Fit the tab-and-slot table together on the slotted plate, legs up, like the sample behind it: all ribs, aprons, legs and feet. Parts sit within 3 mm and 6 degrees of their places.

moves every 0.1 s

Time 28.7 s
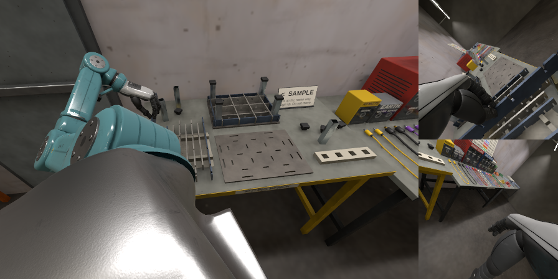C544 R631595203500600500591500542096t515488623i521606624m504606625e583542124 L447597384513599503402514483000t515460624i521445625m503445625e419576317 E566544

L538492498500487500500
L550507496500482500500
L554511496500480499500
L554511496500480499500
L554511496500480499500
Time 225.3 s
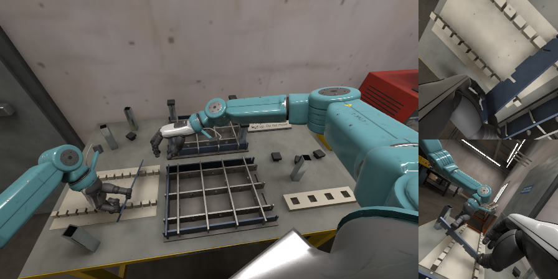C544 R461609343456587476411455500021t515529624i521565625m504565625e568560334 L439631314586551499549418529019t517477606i517430607m506456563e407578249 E469544

R460513487495500511500e472543490
R469512490497500509500e476535489
R478515491498500505500
R484518492
R486520493
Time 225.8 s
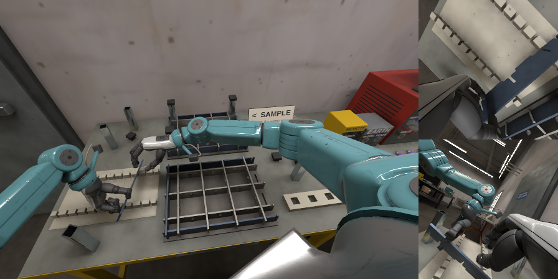C544 R445616338446579470417445503021t515529624i521565625m504565625e555576329 L439631314586551499549418530019t517477606i517430607m506456563e407578249 E469544

R487519493
R490515494
R494510496
R497505499
hold
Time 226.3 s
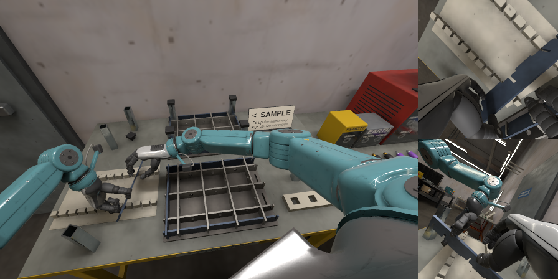C544 R441623335446579471417445503021t515529624i521565625m504565625e550580327 L439631314586551499549418530019t517477606i517430607m506456563e407578249 E469544

hold
hold
R498503499
R496506498500501499500
R493511496500502498500
R491514495499502498500
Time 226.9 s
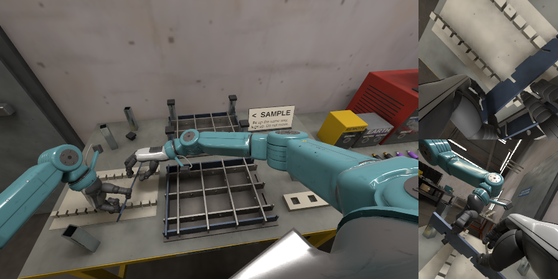C544 R439625335447580471416446504021t515529624i521565625m504565625e549581326 L439631314586551499549418530019t517477606i517430607m506456563e407578249 E469544

R491515495499501498500
R492512496
R495507497
R498503499
hold
